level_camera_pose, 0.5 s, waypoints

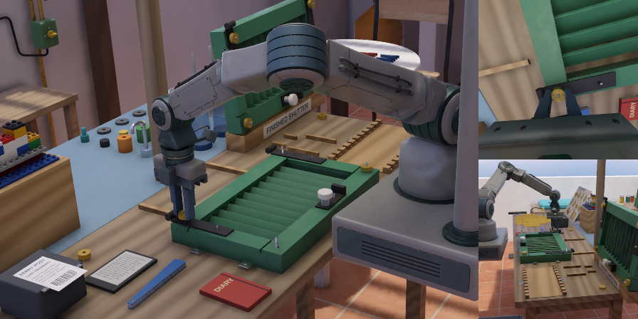R -161 759 1482, 0 100 0, 74 0 -67, 24. Base. Camera 1608, -2 40 92, 100 6 0
R460690621500600500574500433024 B500500500

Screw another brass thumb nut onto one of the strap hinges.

R460690621500600500565500424039
